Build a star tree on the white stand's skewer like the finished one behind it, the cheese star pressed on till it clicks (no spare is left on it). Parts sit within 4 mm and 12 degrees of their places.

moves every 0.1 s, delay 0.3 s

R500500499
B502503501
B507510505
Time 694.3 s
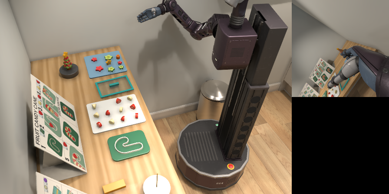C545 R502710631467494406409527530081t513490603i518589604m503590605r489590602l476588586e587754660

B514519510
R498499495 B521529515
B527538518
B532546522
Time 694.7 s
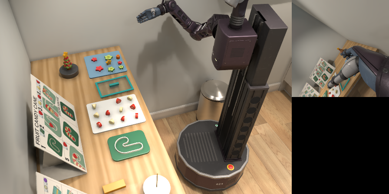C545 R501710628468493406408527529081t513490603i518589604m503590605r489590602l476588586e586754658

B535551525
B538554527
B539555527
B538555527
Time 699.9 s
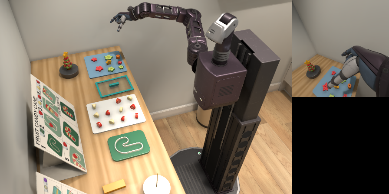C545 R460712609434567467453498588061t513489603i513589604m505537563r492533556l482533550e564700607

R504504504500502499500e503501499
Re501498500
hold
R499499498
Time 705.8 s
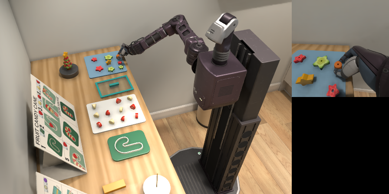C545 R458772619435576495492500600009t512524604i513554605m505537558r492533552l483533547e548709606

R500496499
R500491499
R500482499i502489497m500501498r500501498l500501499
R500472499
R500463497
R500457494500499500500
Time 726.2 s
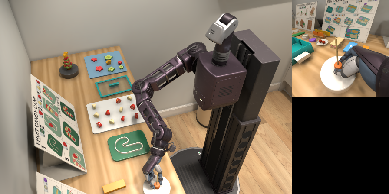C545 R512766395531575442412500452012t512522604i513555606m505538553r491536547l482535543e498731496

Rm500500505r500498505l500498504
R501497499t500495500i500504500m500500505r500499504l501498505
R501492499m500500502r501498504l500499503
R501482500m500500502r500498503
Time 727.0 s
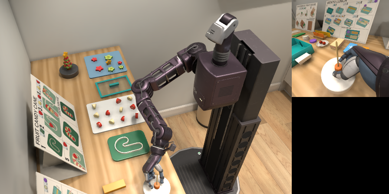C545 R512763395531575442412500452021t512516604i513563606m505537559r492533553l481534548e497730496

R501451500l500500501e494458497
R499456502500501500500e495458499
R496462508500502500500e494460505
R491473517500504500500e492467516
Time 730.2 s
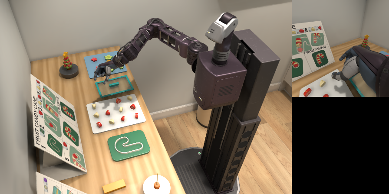C545 R445735520464573442415500553027t513512604i513567606m505536562r492534556l482533550e516705591

R497512555500512501500
R500513556500512501500
R502514556500512500500
R504515555500512500500
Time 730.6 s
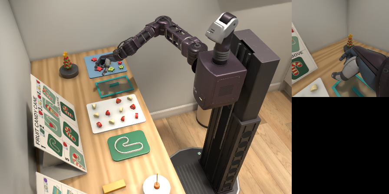C545 R441739544454572449426501567027t513512604i513567606m505536562r492534556l482533550e527705598

R505515554500512500500e522500507
R507516554500512500500e520501506
R509516553500512500500
R510516553501512501500
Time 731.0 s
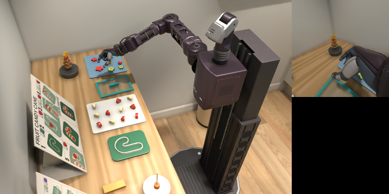C545 R441745567445572457438500579027t513512604i513567606m505536562r492534556l482533550e537705603

R511517553501511501500
R512518553500511500500
R512517552500511500500
R511516548500511500500
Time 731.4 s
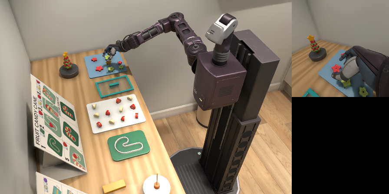C545 R444752589439571466452500588027t513512604i513567606m505536562r492534556l482533550e545704605

R509513539500509501500
R507510530500507500500
R504506519501504500500
R502503510
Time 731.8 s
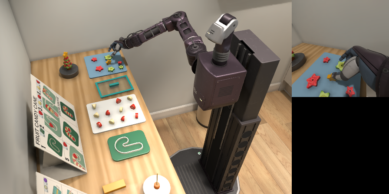C545 R449759611434571476465500594027t513512604i513567606m505536562r492534556l482533550e548704606

R501501503500501500500
hold
hold
hold
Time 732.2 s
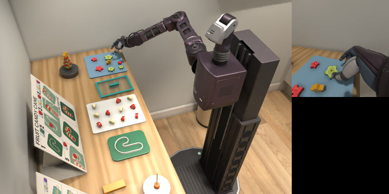C545 R451762621432571480472500596027t513512604i513567606m505536562r492534556l482533550e549704606

hold
hold
R499499498
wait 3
R497502497
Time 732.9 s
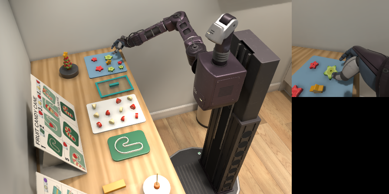C545 R451762621432571480472500596027t513512604i513567606m505536562r492534556l482533550e549704606

R492506496
R485511494
R481515493
R482517493
R487517494t500502500i500499500
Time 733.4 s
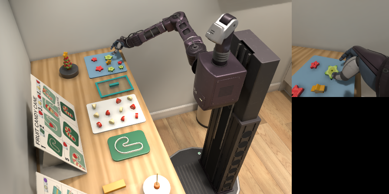C545 R449763620432571480472500596027t513512604i513567606m505536562r492534556l482533550e547704605

R493514496t500507499i500494499m500500499r500500499l500500499
R498511498t500501500i500499500m500501500r500499500l501500500
R500506499t500505500i501495500
Rt500499500i500501500m500500501
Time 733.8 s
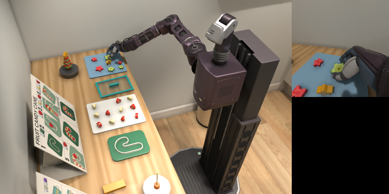C545 R442770618432571480472500596027t513512604i513567606m505536562r492534556l482533550e538708603

Rt500499500
Rt500504500i500495500
Rt500504500i500495500
Rt500504500i500495500
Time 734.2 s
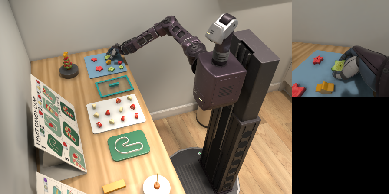C545 R442773617432571480472500596021t513516604i513562605m505537562r492533556l483533550e536709602

Rt500502500m500500499
Rt500507499i501493499m500500498r500501498l500500499
Rt500512498i501489497m500500497r500500497l500500498
Ri501489497m500500497
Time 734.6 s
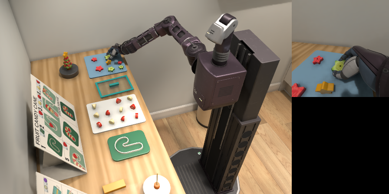C545 R442773617432571480472500596019t513517604i513561606m505536563r492533556l483533550e536709602

Rt501513497i501488497m500500497r500500498l500500498
Rt501511498i501490498m500500497r500500498l501500498
Rt501507499i501494499r500500498
Rt500505499i501495499m500500497r500500498l500500498
Rr500501498
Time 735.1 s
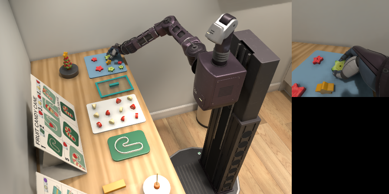C545 R442773617432571480472500596017t513518604i512559605m506537559r492533553l482533548e536709602

R500496499m500501499l500501499
R500491499
R500482498
R501471497
R502463491500498500500
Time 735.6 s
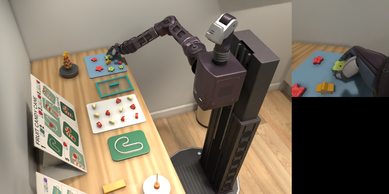C545 R442772617432571480472500596018t513518604i513560605m506537555r492534550l482534545e536709602

R502458482500494500500
R503462470500490500500t501506499m500500501r500501500
R504470458500487501500t501507499i501493499
R505479449500484501500t501508499i501492499m500500499r499501499
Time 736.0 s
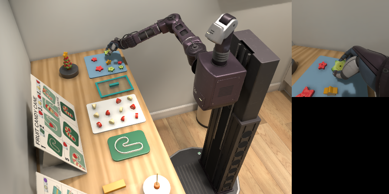C545 R442760615433571479470500596018t512518604i513560605m506537555r492534550l482534545e541706604

R505486445500483500500t501510498i501491498l500501499
R505489443500482500500t501511498i501490498m500500498r500501498
R505490442500482500500t501512498i501489498m500500498r500501498l500500498
R505490442500482500500i501488497l500500499
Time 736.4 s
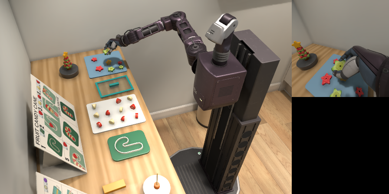C545 R444749598437570467453500588018t513518604i513560605m506538555r492535549l482534545e546703605

R506489441500481500500t501510498i501490498
R507490442499481500500t500509498i501491498
R507490442499482500500t500507499i501492499
R508491442500482500500t500509498i501491498
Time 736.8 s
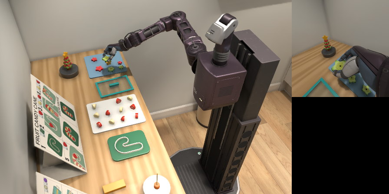C545 R446745574447571453433500574017t513519604i512559605m506538553r492536547l482535543e546703605

R509491441500481500500t501510498i502490498
R510492442500481500500t501512497i502488497
R511492443500482500500
R511492443500482500500
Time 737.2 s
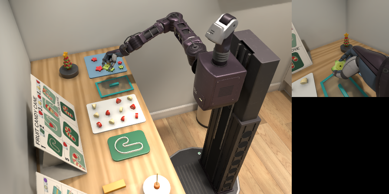C545 R450741551461571441416500555017t513519604i512560605m506538553r492536547l482535543e541704604

R513493442500481500500t501510498i501490498
R514494443500481500500t501511498i501489498e472504487
R515494443499482500500t501512497i501488497e470502484
R516494442500481500500t501510498i501490498
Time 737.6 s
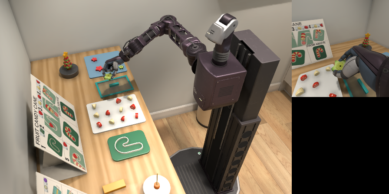C545 R454738527478571433405500531017t513519604i513559605m506538553r492536547l482535543e532706601

R517495443500481500500t501509498i501491498
R518495443500481500500t501510498i501490498
R519496444500482500500t501511498i501489498
R520496444500482500500t501512497i501488497e468501469
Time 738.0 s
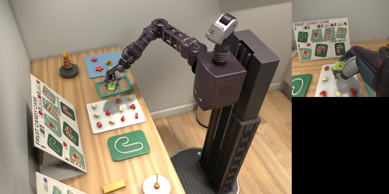C545 R461736504496571430400500506017t513519604i513559605m506538553r492536547l482535543e520708594

R522496444499482500500t501510498i501490498e469498466
R523497445499482500500t501511498i502489498
R524498445500482500500t501512497i502488497
R525498445500481500500
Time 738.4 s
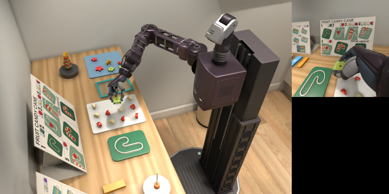C545 R469734481514571431402500480017t513519604i512559605m506538553r492536547l482535543e507709583

R525499446500482500500t501511498i502489497
R526499446500482500500t501512497i502489497
R527499445500482500500t500510498i501490498e482498451
R527499446500482500500t501509498i501492498e485495449
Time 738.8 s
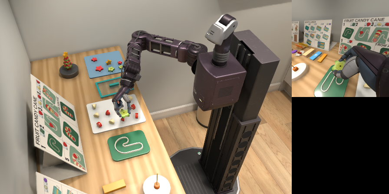C545 R479733460531571437410500455017t513519604i512559605m506538553r492536547l482535543e495709567

R528500445500482500500t501510498i501490498e489497447
R528501446500482500500t501511498i501489498e492500445
R528498446499482500500t501512498e497501442
R528501446500482500500i501488497e501503443
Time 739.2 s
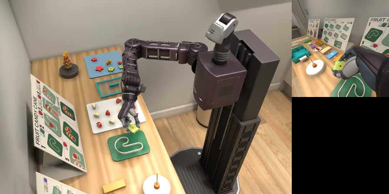C545 R490734438547571447425500434017t513519604i513559605m506538553r492536547l482535543e487708547

R528498445499482500500
R528501447500482501500
R527499449500483501500
R523503456500486500500e519507447
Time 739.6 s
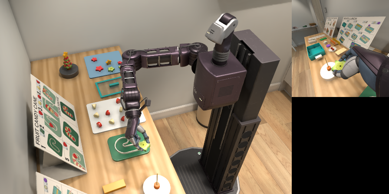C545 R501734417559571461444501417017t513519604i512559605m506538553r492536547l482535543e485709524

R518509466499489500500e518505458
R512512478499493501500e513503474
R506513489t500510498i502491498e507503486
R502510497500499500500t500509498i502492498e502500496
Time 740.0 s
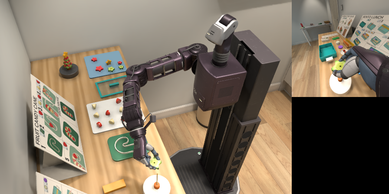C545 R511734398566570475464501407017t513519604i512559605m506538553r492536547l482535543e491712499

Rt500505499i501495499e500499500
R501501500m500500501r500500501l500500501
Rm500500502r500499502
Rl501499501
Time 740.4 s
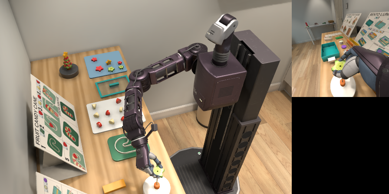C545 R513739393568570478469500405017t513519604i513559605m506538553r492536547l482535543e495713492

hold
hold
R501500501
R502500502
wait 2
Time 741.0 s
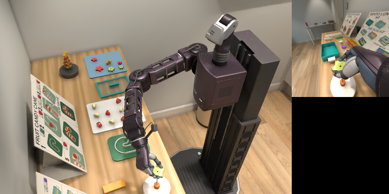C545 R513739393567571478469500405018t512518604i513560605m506538555r492535549l482534544e495713492

hold
R500500500
R499502500
R500504500
R501506500
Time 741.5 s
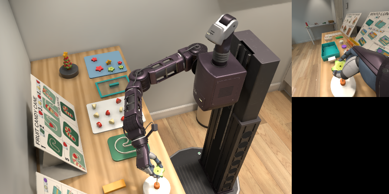C545 R514739394567571478469500405018t512518604i513560605m506538555r492535549l482534544e495713493

R501507500
R501509500
R501515500
R501522500
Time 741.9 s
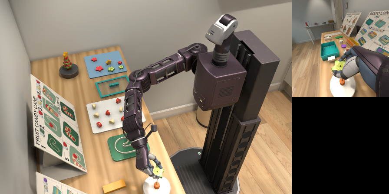C545 R513741394567571478469500405018t512518604i513560605m506538555r492535549l482534544e495714493

R501529500
R501532500
R501531500
R501525500
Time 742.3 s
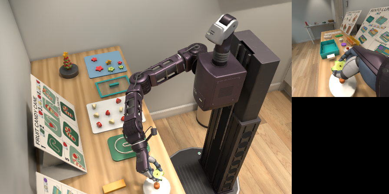C545 R513747394568570478469500405018t513518604i513560605m506538555r492535549l482534544e496718493

R501518500
R501512500
hold
hold
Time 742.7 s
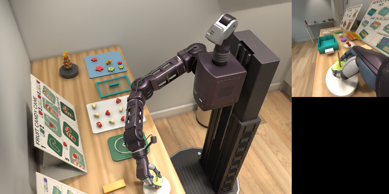C545 R513759394568570478469500405018t513518604i513560605m506538555r492535549l482534544e498726492

hold
Rt501505499i501496499m500500501l500500501
Rt500502500i500499500l500500501
Rt500499500i500501500m500500499l500500499
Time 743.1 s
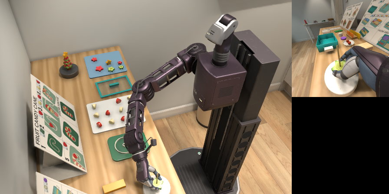C545 R513762394567570478469500405018t513518604i513560605m506538555r492535549l482534544e499728492

R501500500t500497500i500503500m500500499l500500499
Rt500497500i500503500
hold
Rm500499503r500500502l500500501
